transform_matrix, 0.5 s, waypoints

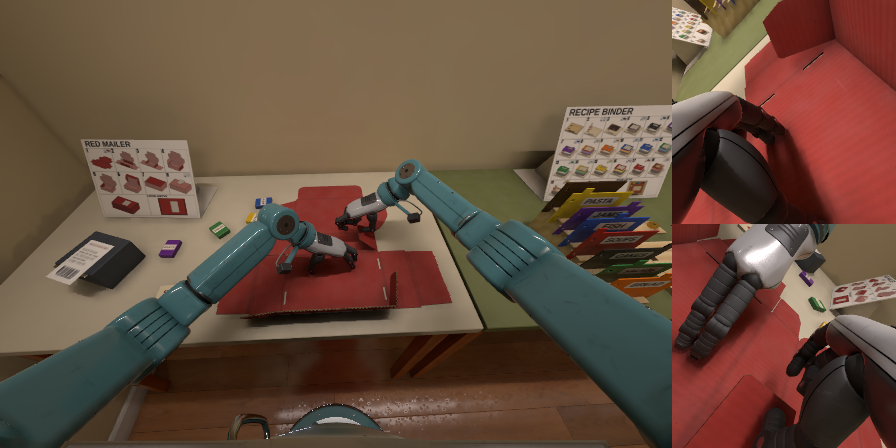R 576 -52 48, 0 15 -99, -2 99 15, 23, tips 16 20 106, 17 73 107, 6 43 74. L 475 11 16, 2 -2 -100, -19 98 -2, 95, tips 16 6 123, 21 -104 125, 4 -104 125. Base. Head 0 48. Camera 136 1 566, 67 0 -74, 0 -100 0
right matrix: -1.000 -0.025 0.004 0.576 -0.024 0.988 0.151 -0.052 -0.008 0.151 -0.988 0.048; gripper: 0.023; thumb: 0.016 0.020 0.106; index: 0.017 0.073 0.107; middle: 0.006 0.043 0.074
left matrix: -0.982 -0.186 0.018 0.475 -0.186 0.982 -0.015 0.011 -0.015 -0.018 -1.000 0.016; gripper: 0.095; thumb: 0.016 0.006 0.123; index: 0.021 -0.104 0.125; middle: 0.004 -0.104 0.125
base: 0.000 0.000 0.000
head: -0.001 0.837

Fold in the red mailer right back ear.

right matrix: -1.000 -0.029 -0.001 0.586 -0.029 0.996 0.079 -0.118 -0.002 0.079 -0.997 0.055; gripper: 0.013; thumb: 0.017 0.026 0.106; index: 0.017 0.063 0.107; middle: 0.006 0.044 0.074
left matrix: -0.984 -0.179 -0.005 0.473 -0.179 0.983 0.027 0.014 0.000 0.028 -1.000 -0.001; gripper: 0.096; thumb: 0.012 0.006 0.123; index: 0.021 -0.104 0.124; middle: 0.004 -0.111 0.126
head: -0.003 0.839
